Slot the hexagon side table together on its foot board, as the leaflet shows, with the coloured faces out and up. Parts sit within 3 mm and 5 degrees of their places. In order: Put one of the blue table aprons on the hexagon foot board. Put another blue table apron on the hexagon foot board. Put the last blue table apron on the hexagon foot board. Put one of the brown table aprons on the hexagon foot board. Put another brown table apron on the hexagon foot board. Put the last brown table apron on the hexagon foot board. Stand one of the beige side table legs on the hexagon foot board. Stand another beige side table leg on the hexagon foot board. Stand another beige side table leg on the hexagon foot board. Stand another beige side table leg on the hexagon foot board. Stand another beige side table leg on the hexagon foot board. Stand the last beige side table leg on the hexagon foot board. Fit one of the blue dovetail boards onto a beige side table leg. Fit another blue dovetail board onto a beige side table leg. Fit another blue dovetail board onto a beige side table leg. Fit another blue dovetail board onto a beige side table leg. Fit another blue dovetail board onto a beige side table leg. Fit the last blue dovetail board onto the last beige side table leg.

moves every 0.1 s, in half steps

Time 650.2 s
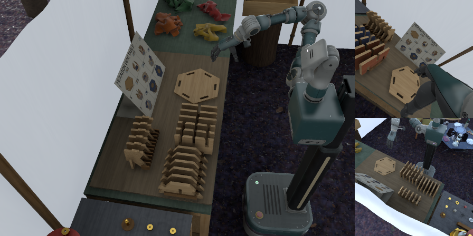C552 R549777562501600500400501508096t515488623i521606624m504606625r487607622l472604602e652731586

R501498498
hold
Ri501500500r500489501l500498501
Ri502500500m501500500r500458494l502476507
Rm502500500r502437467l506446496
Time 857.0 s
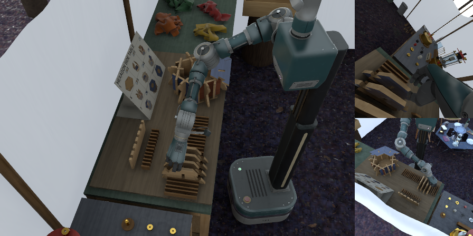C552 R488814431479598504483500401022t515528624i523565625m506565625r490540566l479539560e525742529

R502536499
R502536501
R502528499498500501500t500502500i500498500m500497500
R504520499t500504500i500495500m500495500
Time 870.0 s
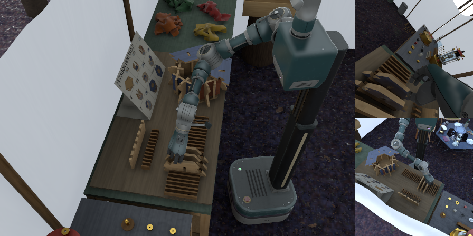C552 R490812441480598504483501401022t515529625i524565626m506565625r490540566l478539560e529752539

hold
R502506499
R501512498
R501526498
R503534497498500501500
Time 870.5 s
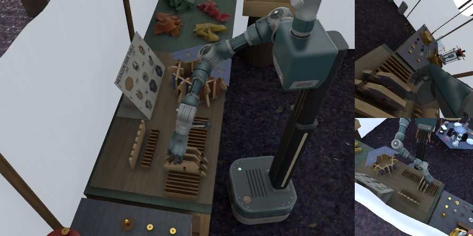C552 R490815441480598504483501401022t515529625i524565626m506565625r490540566l478539560e529753539

R504538499
R504530499t500504500i500496500m500498501
R502520499t500506500i500493500m500496501
R502512499t500506500i500493500m500495500
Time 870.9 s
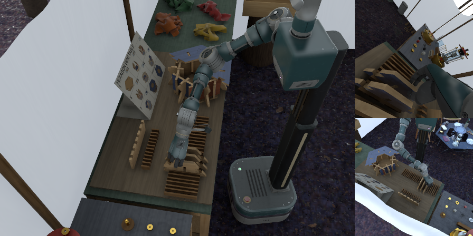C552 R490821441480598503483500401016t515532625i524561626m506563626r490540566l478539560e531756538

Rt500505500i500493500m500494500
Rt500501500m500494500
Ri499498499m500494500
Rt500505499i499495499m500498499
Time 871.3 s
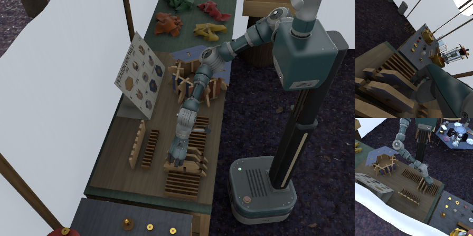C552 R490821441480598503483500401009t515532625i524557626m506557626r490540566l478539560e531756538

Rt501513496i499493498m500497498r500500498l501500498
R502496499t502520493i498490496m499494496r500500497l501500497
R502490499t502521493i498489496m499492496r500500497
R501474498t502519493r500500497l501500497
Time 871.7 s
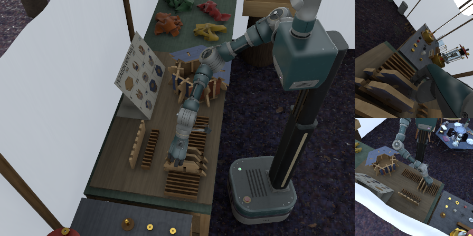C552 R490821441480598503483500401007t515535625i524556626m506557625r490540563l479539557e531756538

R501456498i497489496r500500497e486478508
R504432499r500500497l501500498e478468512
R504408499r500500497l500500498e475458515
R503388503
